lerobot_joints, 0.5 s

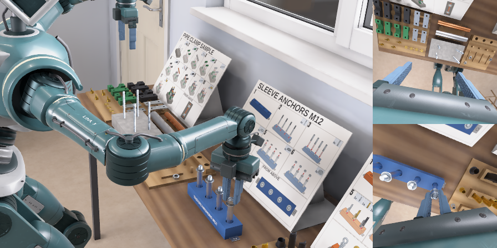R joints 66 70 -66 90 -97 92 164, 454 -441 869, -1 0 -100, 56 -83 -1, 18. L joints 115 55 -87 106 -69 108 -125, 401 253 1089, 0 0 -100, 0 -100 0, 110. Torso joints 336. Base. Camera -84 -1330 1547, 38 82 -42, 92 -40 4
{"right_j1.pos": 66.2, "right_j2.pos": 70.3, "right_j3.pos": -65.6, "right_j4.pos": 90.0, "right_j5.pos": -97.5, "right_j6.pos": 92.2, "right_j7.pos": 163.8, "right_grip.pos": 16, "left_j1.pos": 115.5, "left_j2.pos": 55.4, "left_j3.pos": -87.0, "left_j4.pos": 106.2, "left_j5.pos": -68.6, "left_j6.pos": 108.4, "left_j7.pos": -125.2, "left_grip.pos": 100, "t1.pos": 336.1, "forward.pos": 0.0, "left.pos": 0.0, "turn_left.pos": 0.0}

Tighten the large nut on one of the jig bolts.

{"right_j1.pos": 66.1, "right_j2.pos": 70.4, "right_j3.pos": -65.6, "right_j4.pos": 90.1, "right_j5.pos": -97.6, "right_j6.pos": 92.1, "right_j7.pos": 163.8, "right_grip.pos": 30, "left_j1.pos": 115.5, "left_j2.pos": 55.4, "left_j3.pos": -87.0, "left_j4.pos": 106.3, "left_j5.pos": -68.6, "left_j6.pos": 108.4, "left_j7.pos": -125.2, "left_grip.pos": 100, "t1.pos": 336.0, "forward.pos": -0.1, "left.pos": -0.2, "turn_left.pos": 0.0}
